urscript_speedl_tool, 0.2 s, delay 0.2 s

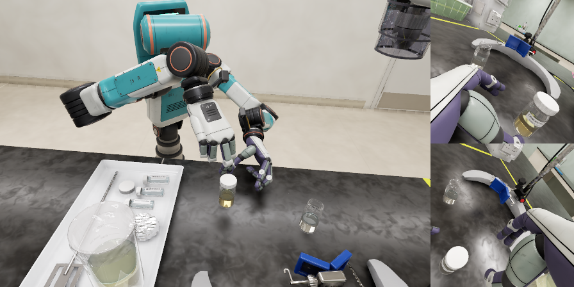R 22 381 469, 0 100 0, 53 0 -85, 51, tips 15 15 122, 24 81 123, 6 80 123, -8 32 78, -18 32 70. L 104 507 547, -58 42 -70, -77 0 64, 77, tips 15 -1 122, 24 -93 122, 7 -94 123, -9 -32 79, -18 -32 70. Camera 557, 3 58 81, 100 -4 0

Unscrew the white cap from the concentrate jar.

speedl(in_tool([0.036, -0.005, 0.040, 0.00, 0.00, 0.00]), a=5) # right
rq_move(114) # right
set_thumb([0.000, 0.000, 0.000]) # right
set_index([0.000, 0.000, 0.000]) # right
set_middle([0.000, 0.000, 0.000]) # right
set_ring([0.000, 0.000, 0.000]) # right
set_little([0.000, 0.000, 0.000]) # right
speedl(in_tool([0.027, 0.006, 0.124, -0.03, 0.02, 0.00]), a=5) # left
rq_move(75) # left
set_thumb([0.001, -0.005, 0.000]) # left
set_index([0.000, 0.010, 0.002]) # left
set_middle([0.000, 0.012, 0.000]) # left
set_ring([0.000, 0.000, 0.000]) # left
set_little([0.000, 0.000, 0.000]) # left
